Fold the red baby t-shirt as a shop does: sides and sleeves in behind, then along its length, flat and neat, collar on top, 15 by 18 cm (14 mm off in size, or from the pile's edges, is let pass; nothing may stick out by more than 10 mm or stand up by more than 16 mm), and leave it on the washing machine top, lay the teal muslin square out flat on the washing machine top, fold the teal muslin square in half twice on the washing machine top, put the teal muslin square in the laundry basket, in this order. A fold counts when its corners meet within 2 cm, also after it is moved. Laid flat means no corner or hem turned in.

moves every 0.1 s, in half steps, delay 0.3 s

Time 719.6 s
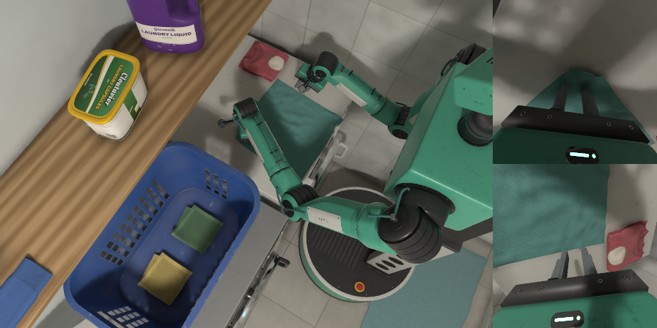C569 R548835456470594517419466548026e641822410 L497852412500600500498500600028e540800329

L500502498
hold
L502502498
hold
hold
hold
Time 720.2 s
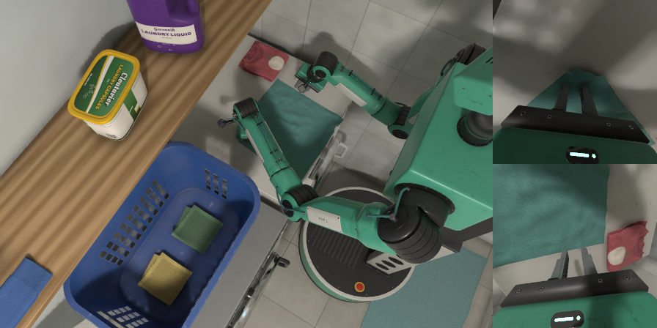C569 R548835456470594517419466548026e641822410 L497852412500600500498500600024e540800329

hold
hold
L502500498
hold
L502502498
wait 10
L502500498
hold
L500502498
hold
hold
hold
hold
hold
L502500498
hold
hold
L502502498
hold
hold
hold
hold
hold
hold
L500500498
hold
hold
L502502498
hold
hold
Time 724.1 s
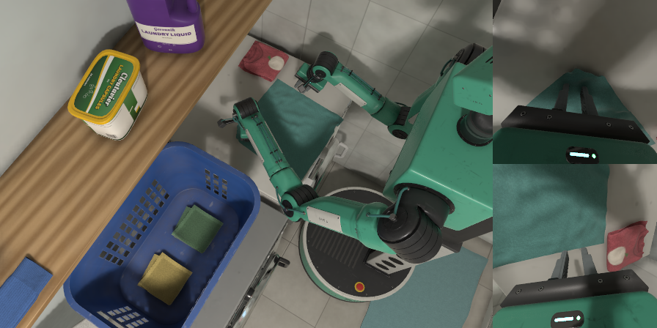C569 R548835456470594517419466548026e641822410 L497852412500600500498500600024e540800329

hold
hold
L502500498
hold
L500502498500498500495
hold
hold
L502500498
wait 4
L500502498
hold
hold
hold
L502500498
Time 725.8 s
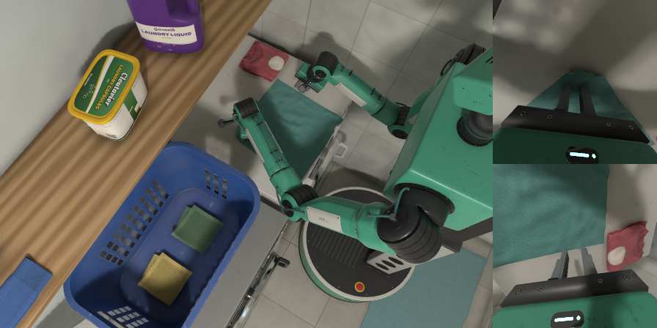C569 R548835456470594517419466548026e641822410 L497852412500600500497500600019e540800329

hold
hold
hold
L500502498
hold
hold
L500500498
hold
hold
hold
L502502498
hold
hold
L500500498
hold
hold
L502502498
hold
hold
L500500498
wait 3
L502502498
hold
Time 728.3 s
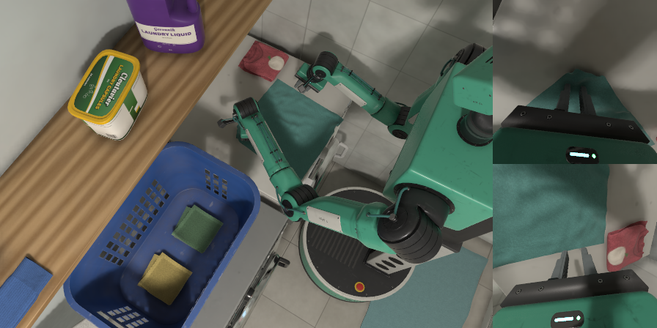C569 R548835456470594517419466548026e641822410 L497852412500600500497500600019e540800329

hold
hold
L502500498
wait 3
L500502498
hold
hold
L502500498
hold
hold
L500502498500500500495
hold
L502500498
hold
L500500498502500500496
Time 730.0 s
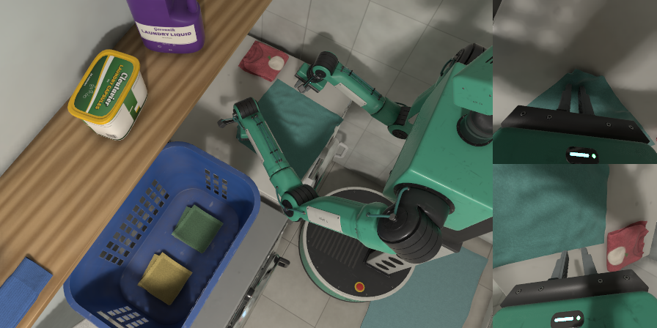C569 R548835456470594517419466548026e641822410 L497852412500600499497501600014e540799329

L500502498
L502502498500500500497
hold
L500500498500500500506
hold
L502502498
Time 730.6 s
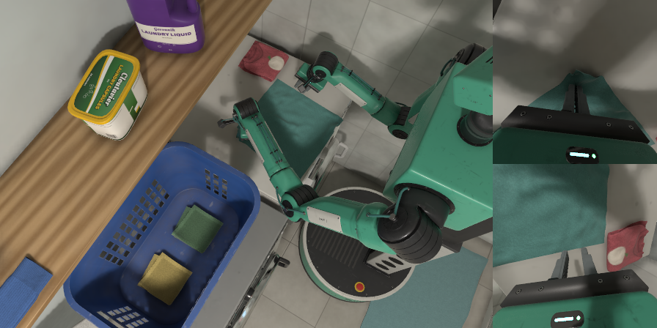C569 R548835456470594517419466548026e641822410 L497852412500600500497500600003e540800329

hold
L502500498500500500495
hold
hold
L500502498
hold
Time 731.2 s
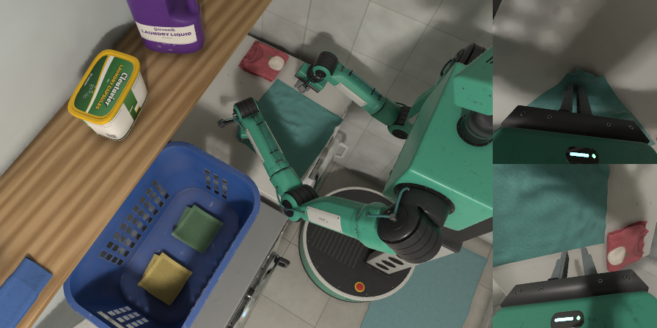C569 R548835456470594517419466548026e641822410 L497852412500600500497500600000e540800329

L502500498
hold
hold
L500502498
hold
L500500498
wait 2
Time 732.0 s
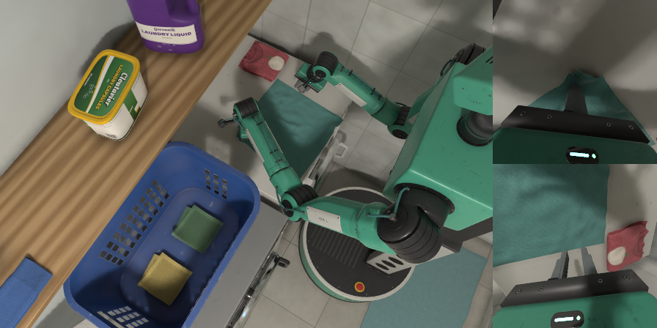C569 R548835456470594517419466548026e641822410 L497852412500600500497500600000e540800329

hold
L502502498
hold
hold
L500500498
hold
hold
L502502498
hold
hold
L500500498
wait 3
L502502498
hold
hold
L500500498
hold
hold
L502502498
hold
hold
L500500498
hold
hold
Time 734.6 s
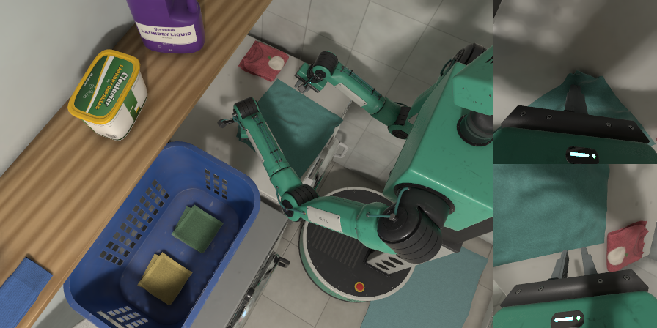C569 R548835456470594517419466548026e641822410 L497852412500600500497500600000e540800329

hold
L502502498
hold
hold
L500500498
hold
hold
hold
L502502498
hold
hold
L500500498
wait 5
L502502498502500500510
hold
hold
hold
hold
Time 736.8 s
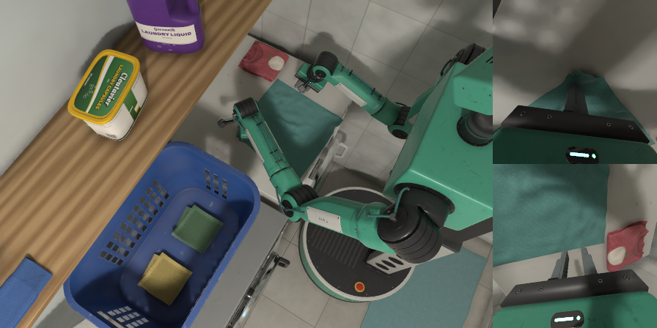C569 R548835456470594517419466548026e641822410 L498852412500600500497500600010e540800329

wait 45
L500502496500500500505
hold
hold
hold
L500502498500500500506
hold
L500502498500500500506
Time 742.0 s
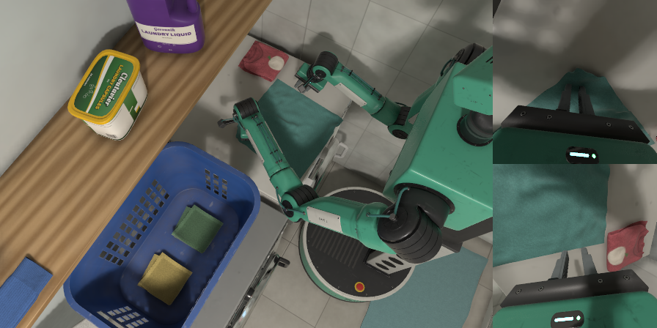C569 R548835456470594517419466548026e641822410 L497852412500600500497500600015e540800329

hold
L502502498500500500505
hold
hold
hold
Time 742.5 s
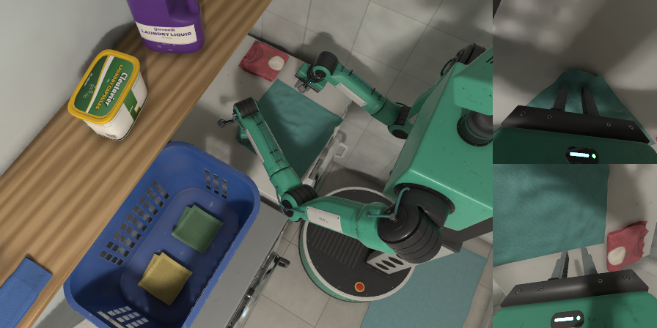C569 R548835456470594517419466548026e641822410 L497852412500600500497500600032e540799329

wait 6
L500504496498500500500
hold
L502504498498500500500
hold
hold
hold
